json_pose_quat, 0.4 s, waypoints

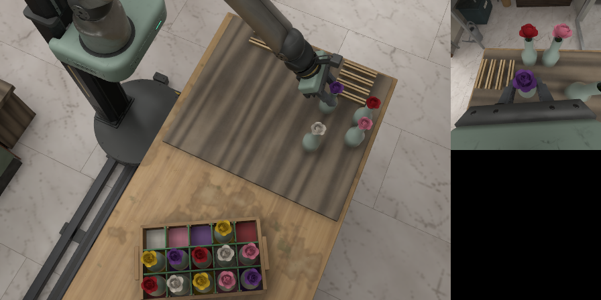R 711 67 949, 66 8 -75, 12 -99 0, 42. Base. Camera 665 -517 1946, -14 30 -94, 91 42 0
{"arm": {"position": [0.711, 0.067, 0.949], "rotation": [0.022, -0.932, -0.056, -0.356], "gripper": 0.042}, "base": [0.000, 0.000, 0.000]}

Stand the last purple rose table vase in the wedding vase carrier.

{"arm": {"position": [0.711, 0.066, 0.949], "rotation": [0.024, -0.931, -0.058, -0.359], "gripper": 0.005}}
